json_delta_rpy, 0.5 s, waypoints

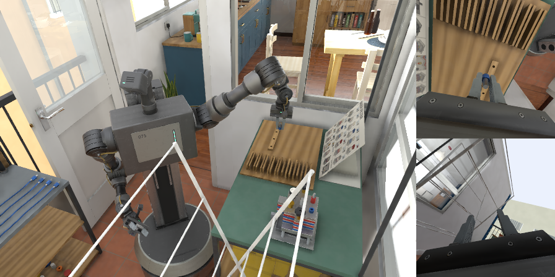R 344 -174 785, 81 19 55, -31 -67 68, 50. L 106 649 958, 0 0 -100, -60 -80 0, 16. Base. Camera 1220 -91 1862, -77 23 -59, 33 94 -6

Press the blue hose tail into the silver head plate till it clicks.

{"right": {"position": {"x": 0.1, "y": 0.0, "z": 0.0}}, "left": {"position": {"x": 183.8, "y": -57.6, "z": 39.5}, "rotation": {"roll": -0.1, "pitch": -0.1, "yaw": 0.0}, "grip": 0.00}}
